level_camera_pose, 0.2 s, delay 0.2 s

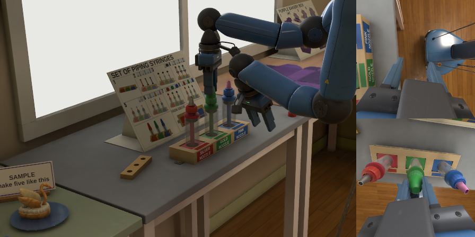R 89 499 1728, 0 100 0, 36 0 93, 28. L 247 589 1633, 34 90 27, 63 0 -78, 53. Base. Camera 1554, -1 33 95, 100 3 0
R522625682500600500536500593028 L562647658534590527563500422053 B500500500

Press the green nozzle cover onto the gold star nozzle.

R522625682500600500536500593048 L561647658534590527563500422053
